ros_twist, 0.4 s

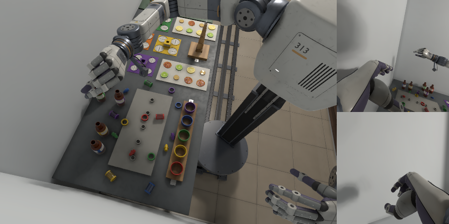R 594 -369 469, 99 -8 -14, 15 80 58, 19, tips 15 23 124, 15 71 125, 6 44 74, -10 40 66, -21 39 60. L 425 113 414, -9 -85 -52, -85 34 -41, 96, tips 15 11 123, 21 -104 125, 4 -104 125, -13 -105 122, -28 -103 103. Base. Camera 662 -72 860, -37 -27 -89, -67 74 5

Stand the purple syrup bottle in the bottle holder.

right_twist: {linear: {x: -0.027, y: -0.106, z: -0.041}, angular: {x: 1.08, y: 0.66, z: -0.24}}
right_gripper: {position: 0.019}
right_thumb: {thumb_x: 0.000, thumb_y: 0.000, thumb_z: 0.000}
right_index: {index_x: 0.000, index_y: 0.000, index_z: 0.000}
right_middle: {middle_x: 0.000, middle_y: 0.000, middle_z: 0.000}
right_ring: {ring_x: 0.000, ring_y: 0.000, ring_z: 0.000}
right_little: {little_x: 0.000, little_y: 0.000, little_z: 0.000}
left_twist: {linear: {x: 0.000, y: 0.000, z: 0.000}, angular: {x: 0.00, y: 0.00, z: 0.00}}
left_gripper: {position: 0.096}
left_thumb: {thumb_x: 0.000, thumb_y: 0.000, thumb_z: 0.000}
left_index: {index_x: 0.000, index_y: 0.000, index_z: 0.000}
left_middle: {middle_x: 0.000, middle_y: 0.000, middle_z: 0.000}
left_ring: {ring_x: 0.000, ring_y: 0.000, ring_z: 0.000}
left_little: {little_x: 0.000, little_y: 0.000, little_z: 0.000}
cmd_vel: {linear: {x: 0.000, y: 0.000}, angular: {z: 0.000}}
